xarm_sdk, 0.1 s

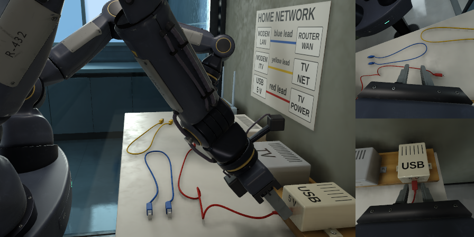R 576 -208 55, 64 -5 -77, -8 -100 0, 32. L 498 183 125, -50 -11 -86, 34 89 -32, 30. Base. Camera 275 -657 372, 22 93 -28, 97 -23 0
right.set_servo_cartesian([575.9, -207.7, 55.0, 180.0, -39.8, -4.4])
right.set_gripper_position(246)
left.set_servo_cartesian([498.2, 183.0, 124.8, -159.6, -24.0, 150.4])
left.set_gripper_position(234)
base.move(0.0, 0.0, 0.0)

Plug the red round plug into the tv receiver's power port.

right.set_servo_cartesian([571.6, -207.5, 61.6, 179.9, -39.9, -4.4])
left.set_servo_cartesian([500.5, 186.1, 118.9, -161.7, -25.9, 141.8])
base.move(0.1, -0.1, 0.0)
